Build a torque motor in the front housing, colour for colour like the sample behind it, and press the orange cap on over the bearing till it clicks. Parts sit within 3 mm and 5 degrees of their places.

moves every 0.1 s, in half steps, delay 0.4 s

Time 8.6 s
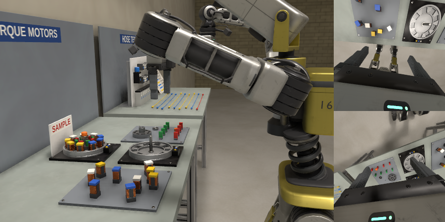C512 R543525567500600500469500405110e613484579 L497540487500600500531500595110e498496416

hold
B500500497
B500500491
B500500481
B500500471
R502500501 B500500462
L501500503 B500500454
R502500501 B500500446
B500500439
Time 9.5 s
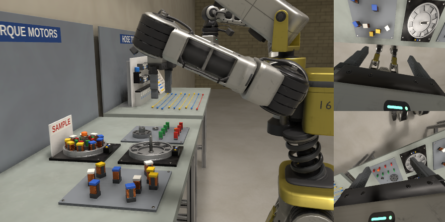C512 R549525570500600500464500407110e619484578 L498540492500600500536500593110e495496421

B500500433
R502500501 B500500428
B500500424
B500500421
B500500419
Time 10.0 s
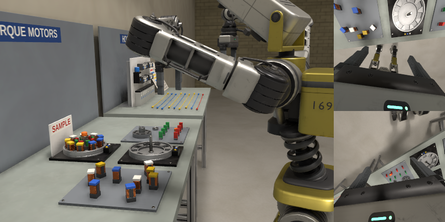C512 R572525577500600500445500416110e643484571 L507540512500600500554500584110e489496443

B500500418
B500500419
B500500420
B500500423
B500500427
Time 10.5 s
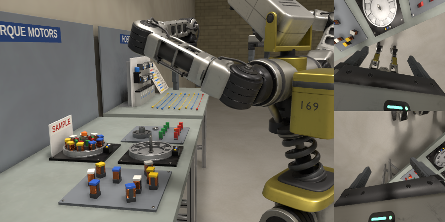C512 R607525579500600500423500436110e673484552 L525540535500600500577500564110e488496475

L500500500 B500500432
B500500438
B500500444
B500500452
B500500460
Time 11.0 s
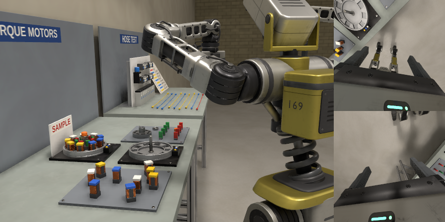C512 R639525571500600500408500460110e695484526 L548540552500600500592500540110e495496504

R497500501 L498500499 B500500469
B500500479
B500500489
R497500501 L498500499 B503500496
B512500500
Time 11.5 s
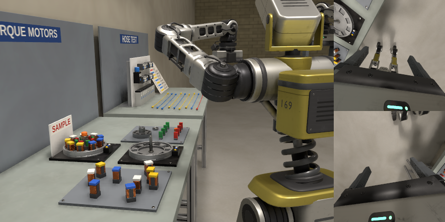C512 R657525561500600500403500476110e704484508 L564540559500600500597500524110e504496520

B526500501
B540500500
B551500499
B558500500
B561500500
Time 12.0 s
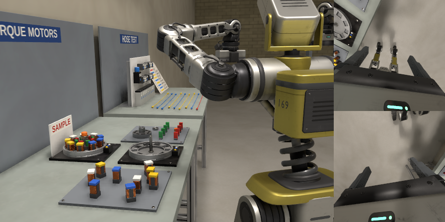C512 R657525565500600501402500478110e703484512 L564540564500600500598500522110e503496527

B559500500
B554500500
B544500500
B532500500
B518500500
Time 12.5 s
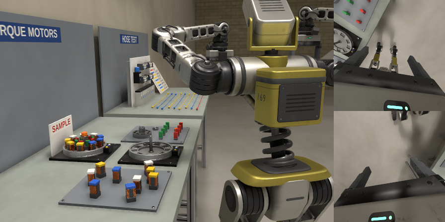C512 R650526595500600500402500478110e697484541 L558540594500600500598500522110e497496557

B506500502
B499500507
B498500515
B500500524
B501500533
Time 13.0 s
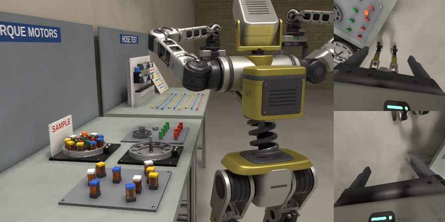C512 R647526610500600500402500478110e693484556 L554540609500600500597500522110e493496571

R497500501 L497500501 B501500542
B500500549
B500500556
L498500499 B500500562
R499500502 B500500567
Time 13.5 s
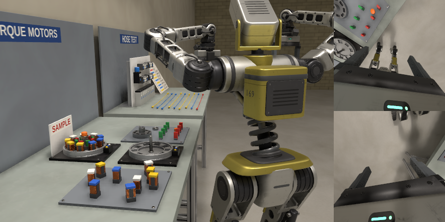C512 R637525616500600500405500468110e688484567 L545540605500600500595500532110e488496561

B500500572
B500500576
B500500579
B500500581
B500500583
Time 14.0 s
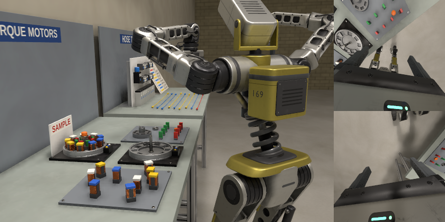C512 R611525625500600500415500447110e672484590 L524540593500600500585500553110e479496537

B500500583
B500500582
B500500580
B500500578
B500500574
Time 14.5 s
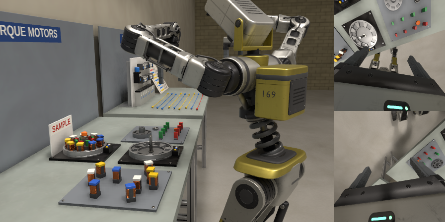C512 R575525628500600500435500424110e644484613 L502540571500600500564500576110e476496504

B500500570
B500500564
B500500558
B500500551
B500500545
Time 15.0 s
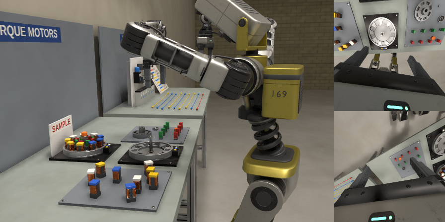C512 R543525621500600500460500408110e613484626 L489540545500600500540500592110e483496474

B500500537
R502500501 B500500528
L501500503 B500500519
B500500511
R502500501
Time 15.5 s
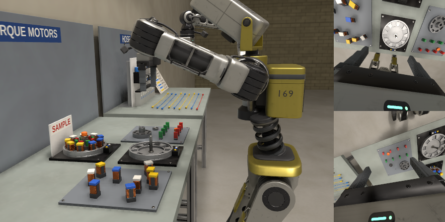C512 R523525611500600500477500403110e592484629 L484540527500600500523500597110e491496456

hold
hold
hold
hold
hold
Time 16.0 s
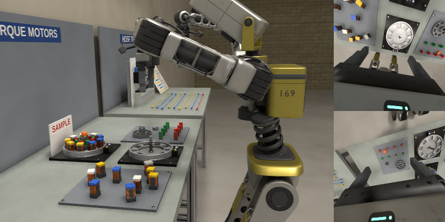C512 R520525609500600500481500402110e588484629 L484540523500600500519500598110e493496453

R501500504500502500500
R501502511497506501500
R502504518495510503500
R502506524494512504500e518516508
R502510530492516506500e522520510
R502514537491520508500e523528514
R503518541489522507500e524534516
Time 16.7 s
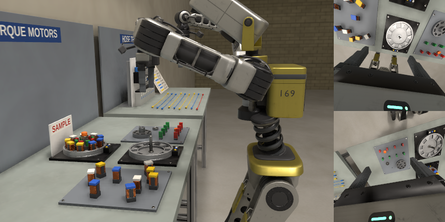C512 R520526611499600498477498403110e589486631 L484540523500600500519500598110e493496453

R504524544485524506500e524540516
R504530546484526505500e523548518
R502538545483526507500e521554520
R497546541482526504500e516560520
R493554534480524504500e508564520
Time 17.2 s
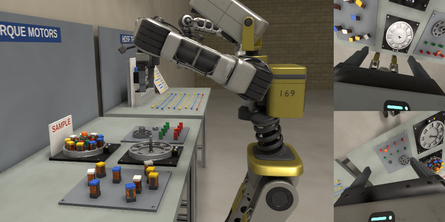C512 R521530621492599489460487409110e595494634 L484540523500600500519500598110e493496453

R487562527478524501500e500568519
R482568517477520499500e490570518
R474572508478518497500e482568515
R465574497480514496500e470568513
R457574483483510494500e463568511
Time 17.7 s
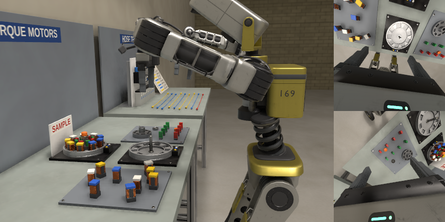C512 R520543631483595474441469426110e598511640 L484540523500600500519500598110e493496453

R450574473485506493500e451560507 Le500500500
R445568463488504492500e442550504
R436564453492500491500e426544501
R436560445497496491500e425534496
R441548444501496492500e427522492
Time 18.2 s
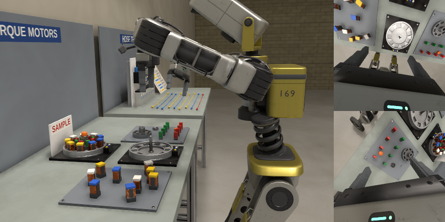C512 R510563629483590459431459440110e590528643 L484540523500600500519500598110e493496453

R443542445505494491500e423508489
R444534447511492491500e425502485
R446526452515492492500e424490483
R451522456519492494500e429482480
R455514464520492496500e436480478
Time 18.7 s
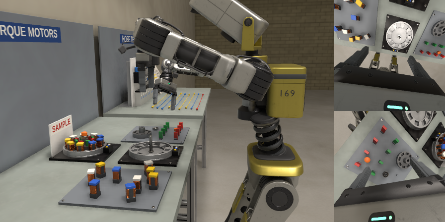C512 R494577615493590456430464439110e569536641 L484540523500600500519500598110e493496453

R459508471522494497500e442476477
R463504479523494499500e448466478
R467500487523494499500e455462478
R470496494523496501500e462472481
R473492497520498503500e467470478
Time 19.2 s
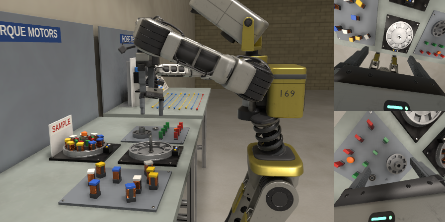C512 R481582604501596472433480429110e550532636 L484540523500600500519500598110e493496453

R477496499518498502500e473470480
R480492502516498501500e480478485
R486490504514498503500e485480489
R491494503510500501500
hold
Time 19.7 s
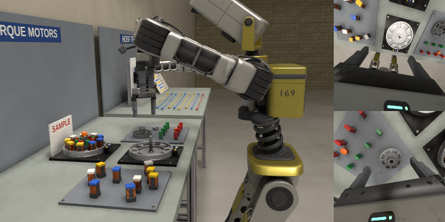C512 R473582602501600492436495424110e540523630 L484540523500600500519500598110e494497453

R496498501502500501500
hold
hold
hold
R502526501500500500460
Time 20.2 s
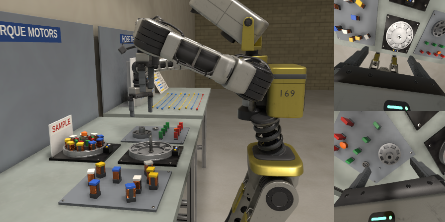C512 R470580603500600500436500423110e538520628 L484540523500600500519500598110e493496453

R502550501500500500460
R502560501500500500460
R500552500500500500476
R501532498
hold
R500502500
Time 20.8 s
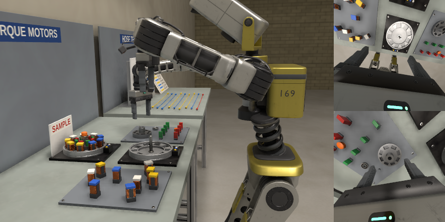C512 R470587603500600500436500423069e537524628 L484540523500600500519500598110e493496453

hold
hold
hold
R500508500
R500518500
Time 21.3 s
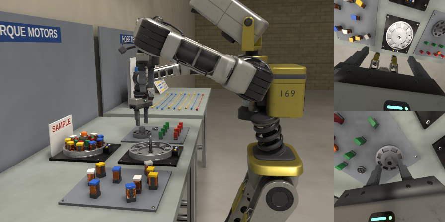C512 R470593603500600500436500423046e537526628 L484540523500600500519500598110e493496453

R500524500
R498526499
R501524498
R501522498
R500516500
R500510500
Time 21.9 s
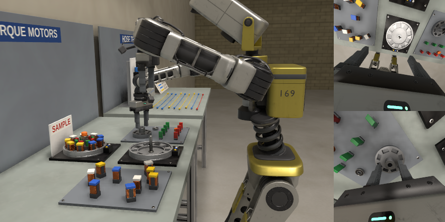C512 R470597603500600500436500423046e537528628 L484540523500600500519500598110e493496453

hold
hold
R500500500500500500460
R499500502500500500460
R499500502500500500460
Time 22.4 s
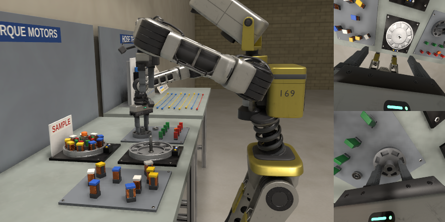C512 R470601603500600500436500423046e536529627 L484540523500600500519500598110e493496453

R500500500500500500490
R500500500500500500490
R500500500500500500490
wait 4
R500484500 L499510485500496500460
R500464500 L497522465500492500460
R498440499500498500500e507470504 L495536446500488500460
R500424494500494500500e505466504 L493544432500488500460
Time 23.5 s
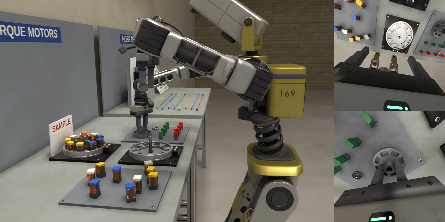C512 R470601603500600500436500423029e536529627 L484540523500600500519500598110e493496453

R504426476500490500500e504468501 L492550423500486500468
R509440454500488500500e496472494 L492554417500486500500
R516460434500488500500e491480490 L493556415500486500500
R518476420500488500500e485486487 L493556415500486500500
R520484416500488500500 L493554415500484500500
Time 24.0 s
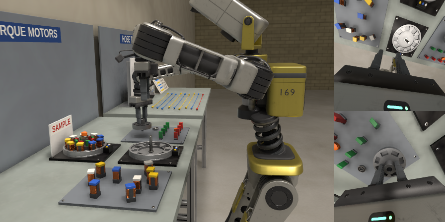C512 R471587601500600500439500421029e537523628 L482550509500600500509500600033e494501438

R520486416500488500500 L493556415500484500500
R518486413500488500500 L491556415500486500500
R518486413500488500500 L491556415498486499500
R520486416498488499500 L493556415498486499500
R520486416498488499500 L493554415500486500500
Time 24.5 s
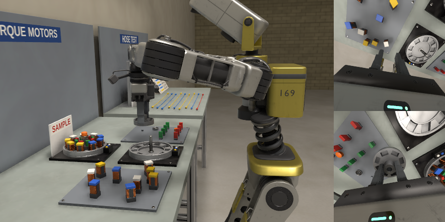C512 R476580581500600500449500414029e533519624 L480565486500600501494499600033e502511417

R520486416500486500500 L493554415500486500500
R520488416500486500500e468484456 L492554417500486500500
R518494422500488500500 L491550421500484500500e547516465
R517500430500488500500 L493544428500484500500
R512506445499490502500 L494532443499488502500
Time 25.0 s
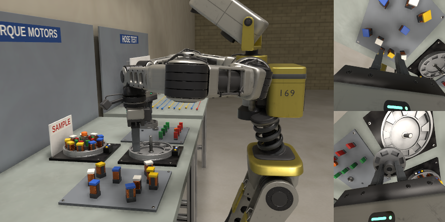C512 R481578558500600500459500409029e524518615 L477580463500600500482500598033e515521401

R508510463499492502500 L497524459497492501500
R504508482 L498512480
R502504494 L500506494500498500500
hold
L500500500
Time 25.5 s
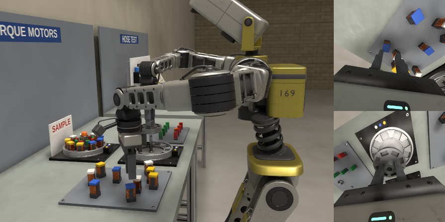C512 R484579541500600500468500405029e518517604 L476591446500600500470500595033e525525394

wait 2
R500498500 L500508500
R501500498 L500516500
R501502498 L501522498500498500500
R501504498 L501526498
R500508500498500499500 L500524500
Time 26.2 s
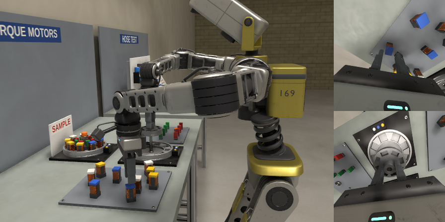C512 R485580540500600500469500405029e517517604 L475592445500600500469500595033e525525394

R500510500 L500520500
R501514503 L500514500
R502518501 L500508500500500500467
R501526498
R501532498
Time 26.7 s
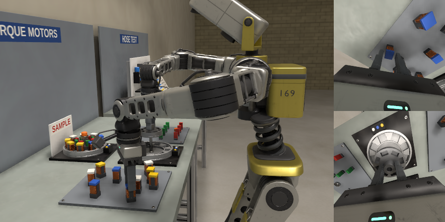C512 R485582540500600499469499405029e517518604 L475598445500600500468500595033e524526395

R500538500
R502540501
R502536501
R500526500
R501518498
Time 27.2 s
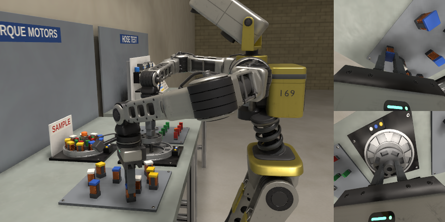C512 R485589540500600499469499405029e517523604 L475599445500600500468500595022e524526395

R500510500
hold
R502498501
hold
hold
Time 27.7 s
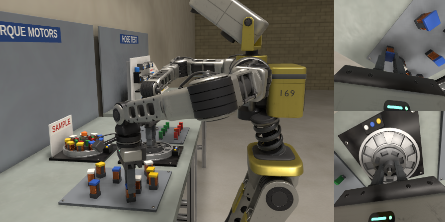C512 R485598540500600499469499405029e516527603 L475599445500600500468500595022e524526395

R500500500501500498514 L500482500
R500500500501500498509 L500460500
L499436502500498500500
R502500501 L502426507500494500500
R502492501 L506432532500492500500
R500482500 L514450559500490500500
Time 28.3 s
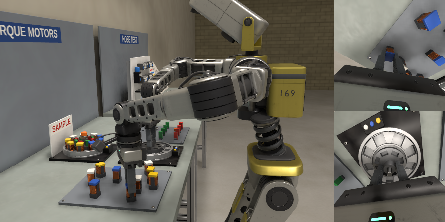C512 R485598540501600499469500405043e516527603 L475597445500600500468500595022e525526394

R500462500 L519472582500490500500e454478531
R500444500500500500483 L522490592500488500500e444478540
R501424503 L523496594500488500500e439482549
R505418510500498500500 L525498595500490500500e440484552
R521448539500496500500 L524498597502490501500
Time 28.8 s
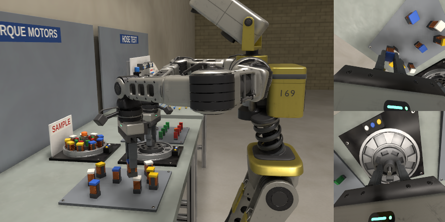C512 R485595540501600500469500405038e516525603 L477581453500600500462500592022e520522398

R537490567500496500500 L523498596503488499500
R544518582 L523498596501488498500
R544526582500496500500 L523496596500490500500
R545530580e564508568 L523498596500490500500
R547530581501496498500 L524498597502488501500e458488587
